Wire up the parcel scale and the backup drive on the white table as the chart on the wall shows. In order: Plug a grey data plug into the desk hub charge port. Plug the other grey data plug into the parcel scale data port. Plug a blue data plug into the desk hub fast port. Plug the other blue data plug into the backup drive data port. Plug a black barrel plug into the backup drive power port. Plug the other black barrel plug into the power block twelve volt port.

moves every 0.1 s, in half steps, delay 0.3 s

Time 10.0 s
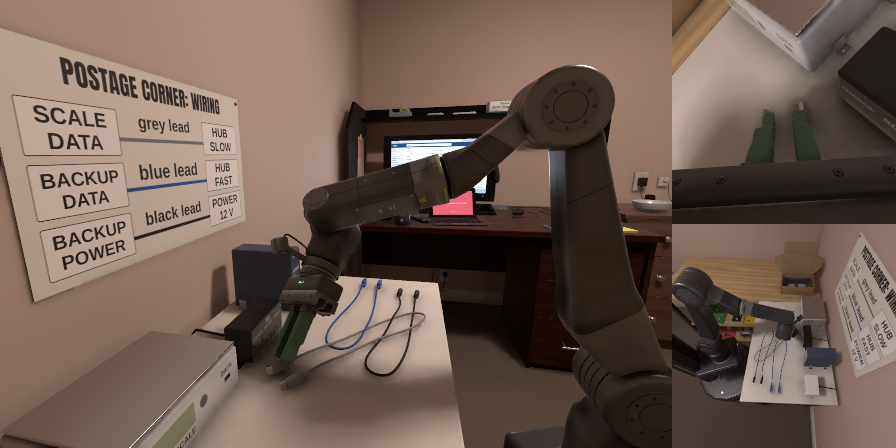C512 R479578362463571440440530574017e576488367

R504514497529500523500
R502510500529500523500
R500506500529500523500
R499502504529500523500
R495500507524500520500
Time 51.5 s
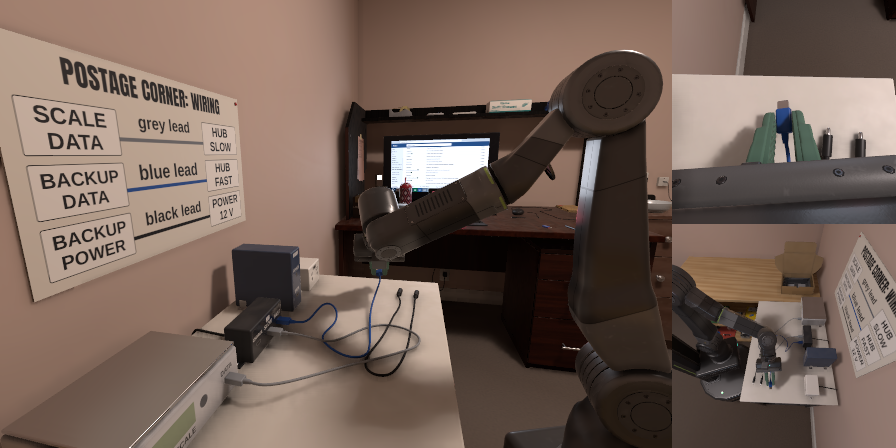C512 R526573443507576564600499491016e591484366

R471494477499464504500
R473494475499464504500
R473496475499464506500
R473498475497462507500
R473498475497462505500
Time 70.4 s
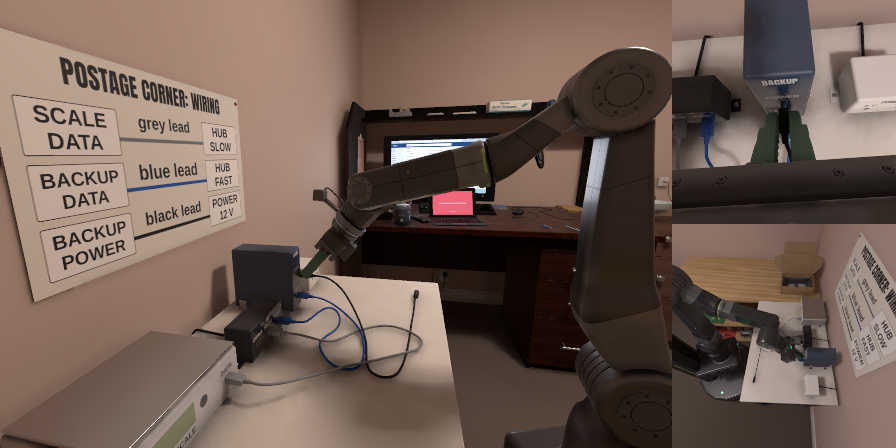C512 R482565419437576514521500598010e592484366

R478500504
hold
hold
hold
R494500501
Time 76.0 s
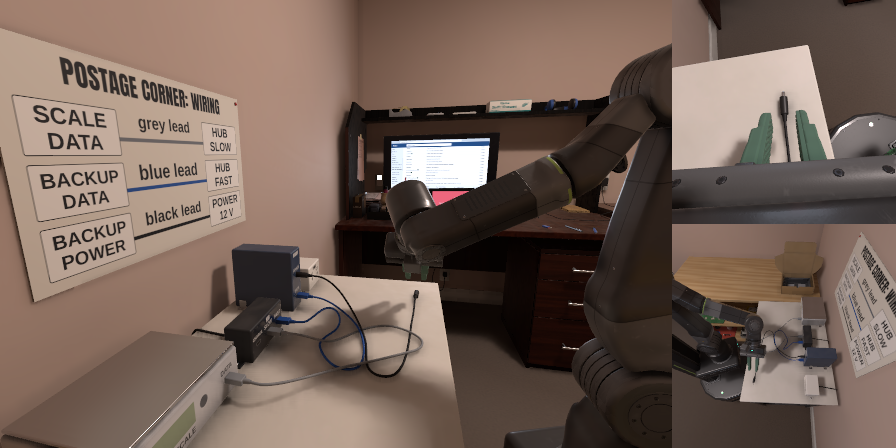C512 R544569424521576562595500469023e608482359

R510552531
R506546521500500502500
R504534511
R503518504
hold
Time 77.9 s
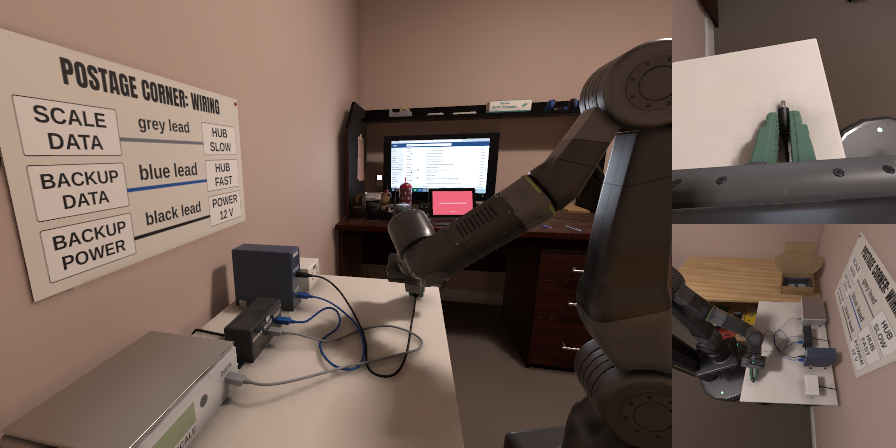C512 R547581432519576562595500470010e600483362

R468482514500464500500
R466486515500464500500
R464488513500464502500
R464492515500464502500
R464494515500462500500
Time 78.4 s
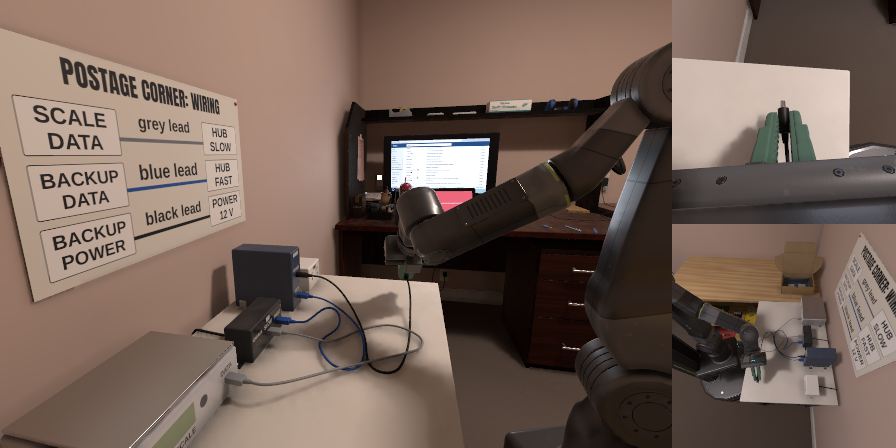C512 R540572435501576565600500498010e608482360

R464496515500462500500
R464496515500464500500
R466498515500464500500
R464500513500464500500
R466500515500464502500
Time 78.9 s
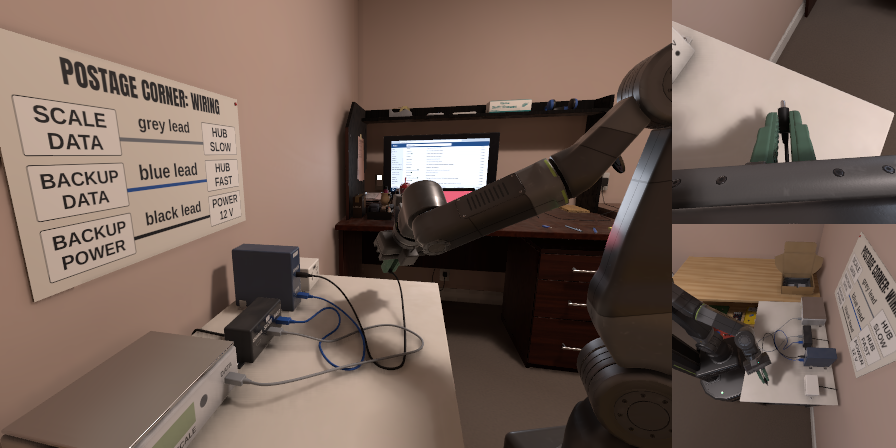C512 R530570440479576561595500533010e609482360

R466502515500462500500
R466502515500462500500
R466504515500464500500
R466504515502464500500
R466506515502464500500
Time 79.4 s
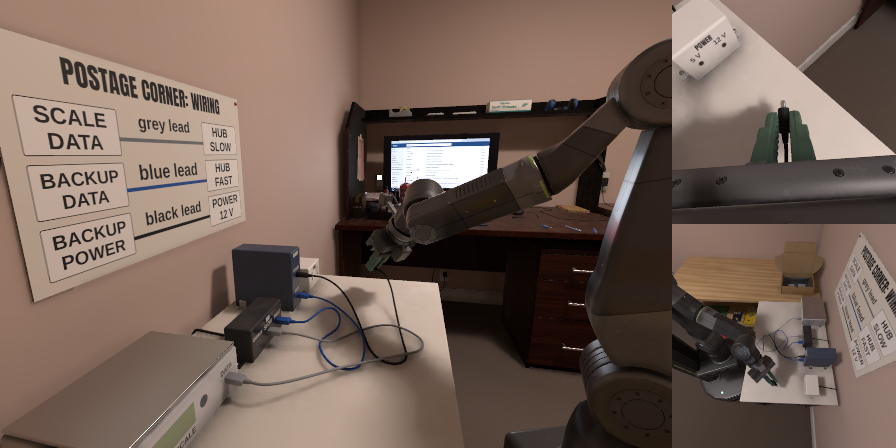C512 R521570444459576550578500563010e605482362

R466508513500462500500
R464510513500462500500
R460514514500462500500
R456516515500464500500
R454522515500468500500
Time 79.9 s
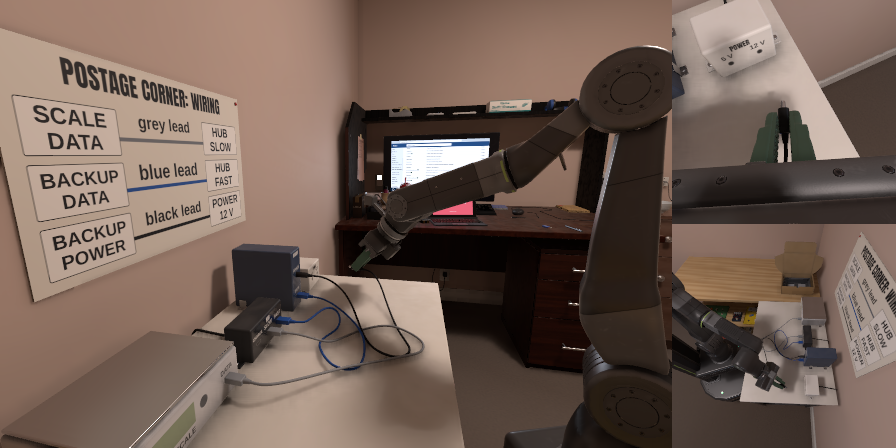C512 R511572448444576534553500585010e598483368

R456526513500474500500
R471516506500486502500
hold
hold
hold
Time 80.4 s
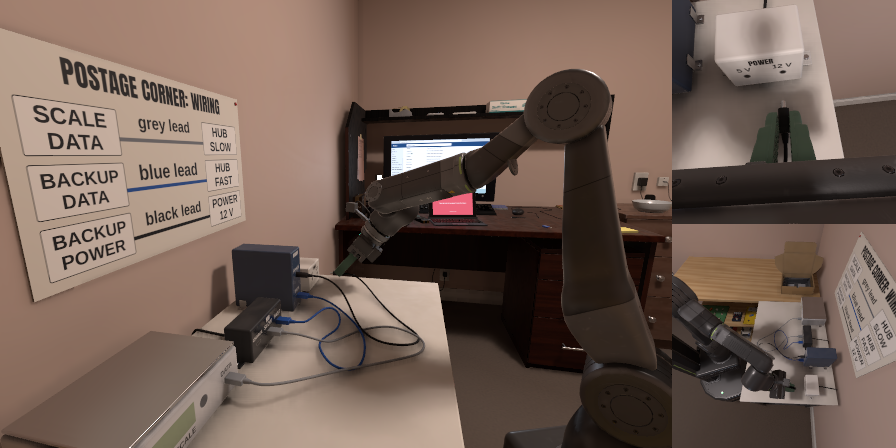C512 R499578453437576516525500597010e587487380

R491500508
R482500514
R478500511
R480498504
R484498501
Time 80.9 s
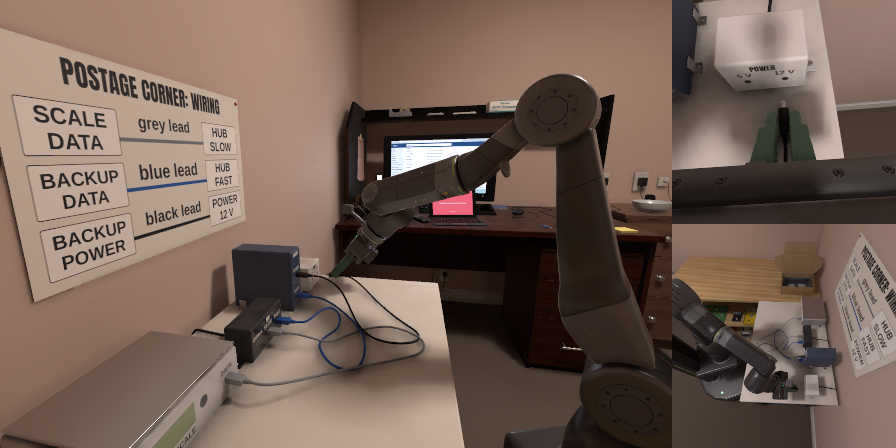C512 R497578454436575515523500597010e586488381

R486498501
R486498503
R486498503
R484498503
R482498503
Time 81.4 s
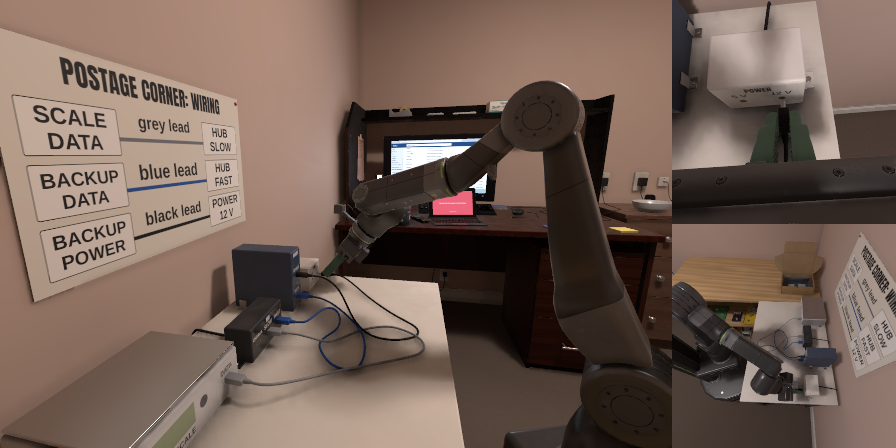C512 R492579456436575515523500597010e582489384

R480498504502500502500
R480498504
R486498503
hold
hold
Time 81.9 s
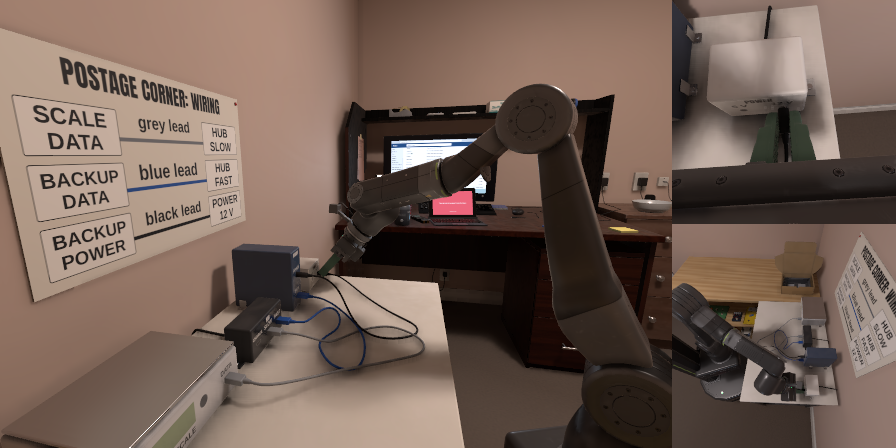C512 R489578456437576514523500597010e580490385

R494500501
R500500500
R504498499
R504498499
hold
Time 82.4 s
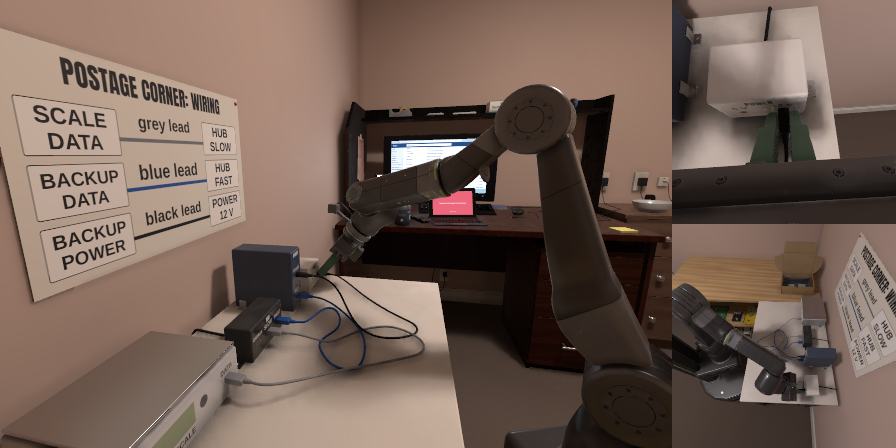C512 R489578456437576515523500597010e580490385

hold
hold
R504498499500500500515
hold
hold
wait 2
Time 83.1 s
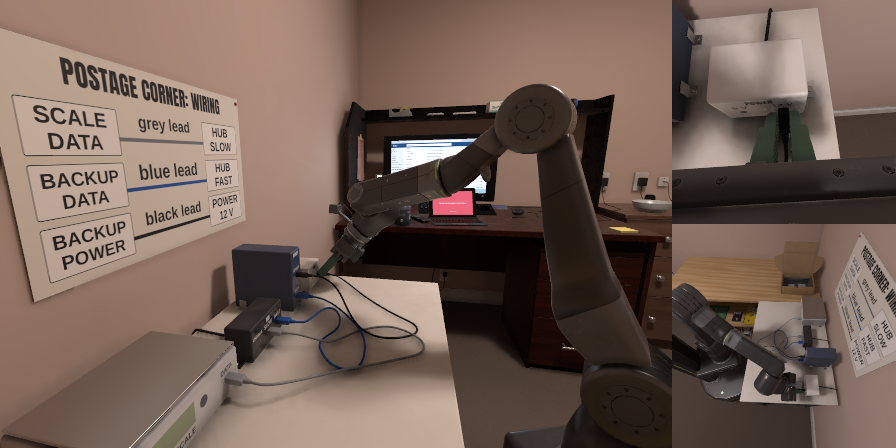C512 R489578456436575514522500597010e580490384

hold
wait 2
R522480489
R545458481
R558440464
R557438446500498498500
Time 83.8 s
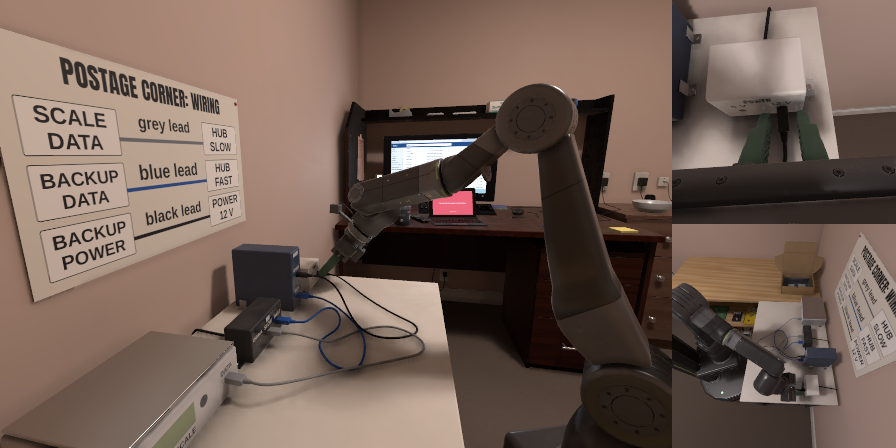C512 R490578456436576515523500597025e580490384

R542442424
R529450409500496498540
R526452403500496498540
R528450405500496498540
R531446408500496500540
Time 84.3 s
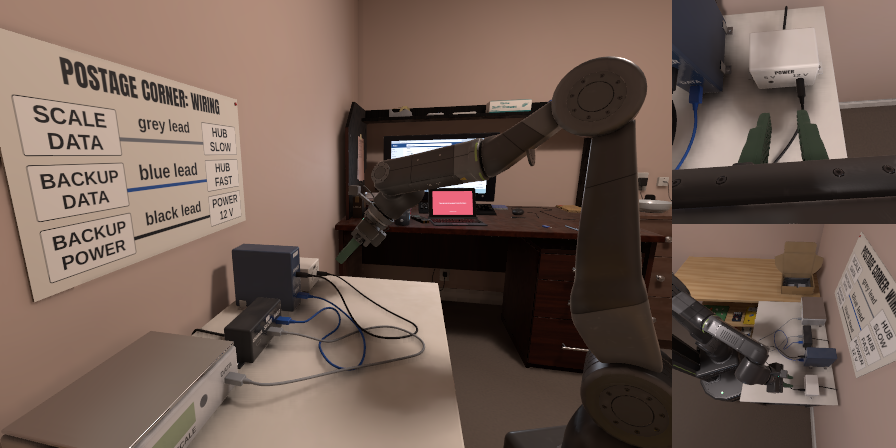C512 R503565444436576514522500598025e596484371

R534444414498498500540
R536454424498498498540
R532466437500498498540
R519482464500498500540
R506494489500498500523
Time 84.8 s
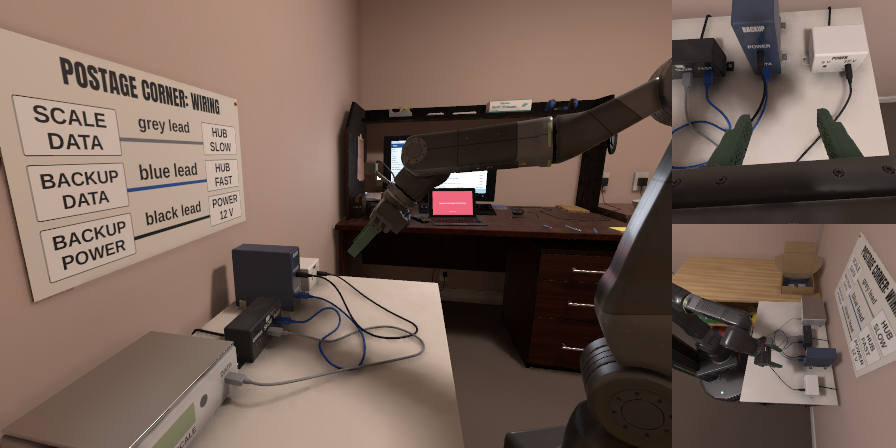C512 R510551420437576512519500598065e617482355

hold
hold
hold
hold
R500500498
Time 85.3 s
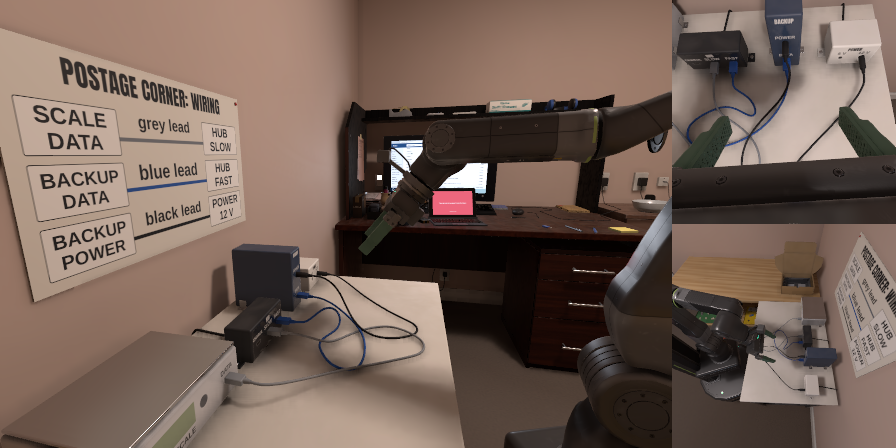C512 R515546411437577512518500598109e626483351

hold
hold
hold
hold
hold
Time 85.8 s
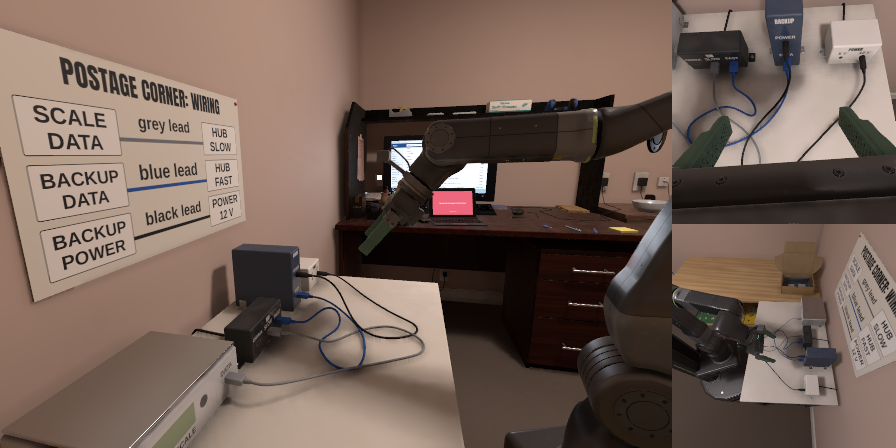C512 R515546411437577512518500598109e626483351

hold
hold
hold
hold
hold
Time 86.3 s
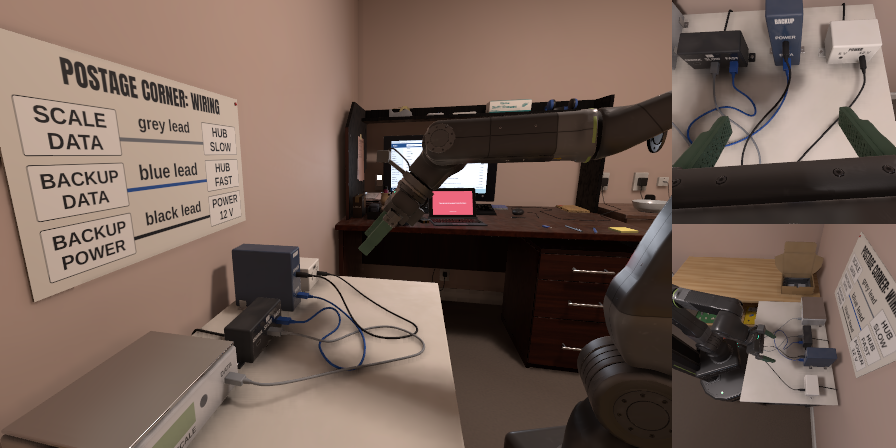C512 R515546411437577512518500598109e626483351

done
